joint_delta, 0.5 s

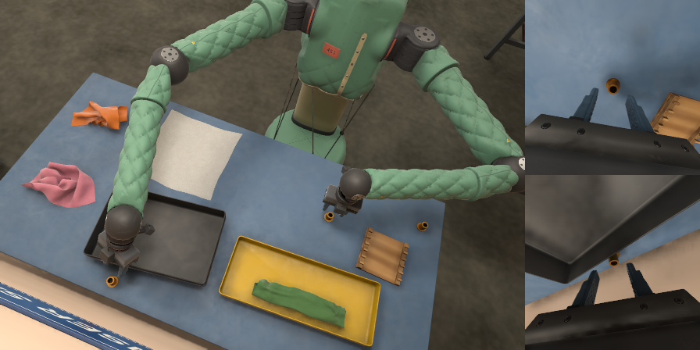R joints 95 31 -103 50 -99 63 -138, 1140 -406 82, 44 -15 -88, 33 94 0, 50. L joints 91 45 -90 113 91 -90 68, 717 155 73, 0 0 -100, -1 100 0, 50. Torso joints 545. Base. Camera 1199 -26 1089, -45 -8 -89, -35 93 9

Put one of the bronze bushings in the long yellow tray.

R488488502472503490486500 L492500497500492506500500 B500500500
